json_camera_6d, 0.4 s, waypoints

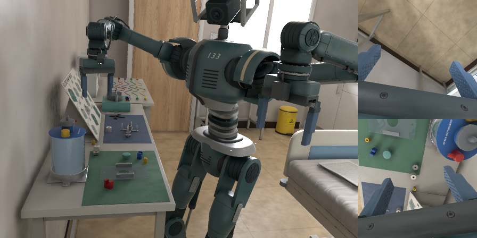R -287 -92 1090, -8 95 30, -82 11 -57, 80. L 234 27 702, -8 95 29, 61 28 -74, 110. Base. Camera 544, 8 -95 -30
{"right": {"position": [-0.287, -0.092, 1.090], "rotation": [0.570, 0.294, -0.767, -0.817, 0.107, -0.566], "gripper": 0.080}, "left": {"position": [0.234, 0.027, 0.702], "rotation": [0.790, -0.117, 0.602, 0.607, 0.280, -0.743], "gripper": 0.110}, "base": [0.000, 0.000, 0.000]}

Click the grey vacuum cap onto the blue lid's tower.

{"right": {"position": [-0.262, -0.102, 1.114], "rotation": [0.569, 0.294, -0.768, -0.818, 0.114, -0.563], "gripper": 0.080}, "left": {"position": [0.234, 0.027, 0.703], "rotation": [0.790, -0.117, 0.602, 0.607, 0.279, -0.744], "gripper": 0.110}, "base": [0.000, 0.000, 0.000]}
